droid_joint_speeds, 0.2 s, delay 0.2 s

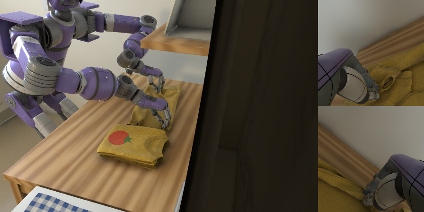R joints 118 41 -108 103 17 -48 88, 635 -93 26, 34 8 -94, 91 21 35, 0, tips 16 39 125, 22 52 126, 4 48 126, -12 47 121. L joints 118 41 -112 129 25 -104 123, 499 169 31, 26 14 -95, -83 -47 -30, 0, tips 17 -39 125, 22 -50 126, 7 -49 126, -12 -46 122. Torso joints 325. Base. Camera 939 -919 592, -32 81 -49, 92 39 3

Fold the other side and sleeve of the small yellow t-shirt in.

[0.03, -0.01, -0.01, -0.01, 0.09, 0.01, -0.04, 1.00, 0.000, 0.000, 0.000, 0.000, 0.000, 0.000, 0.000, 0.000, 0.000, 0.000, 0.000, 0.000, 0.00, 0.01, 0.02, 0.00, 0.05, 0.01, -0.03, 1.00, 0.000, 0.000, 0.000, 0.000, 0.000, 0.000, 0.000, 0.000, 0.000, 0.000, 0.000, 0.000, 0.000, 0.000, 0.000, 0.00]
